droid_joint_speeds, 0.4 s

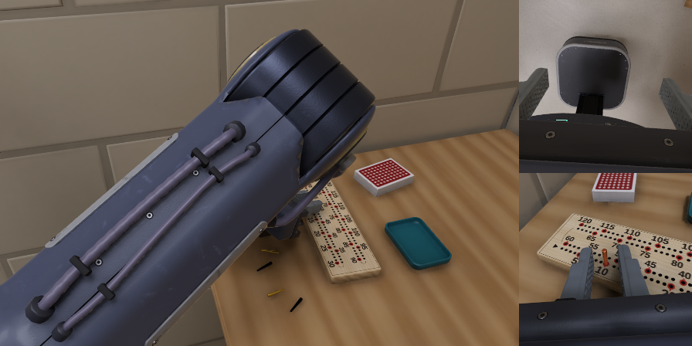R joints 65 51 27 98 29 -66 141, 413 -677 33, 26 -89 -38, -96 -28 0, 24. L joints -43 38 -4 72 -13 83 42, 444 -49 292, 0 0 -100, 0 -100 0, 110. Torso joints 504. Camera -83 -354 532, 72 -34 -60, -41 -91 2

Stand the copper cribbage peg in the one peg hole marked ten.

[-0.01, -0.28, 0.07, 0.21, 0.18, 0.00, -0.07, 0.79, 0.00, 0.00, 0.00, 0.00, 0.00, 0.00, 0.00, 0.00, 0.000]
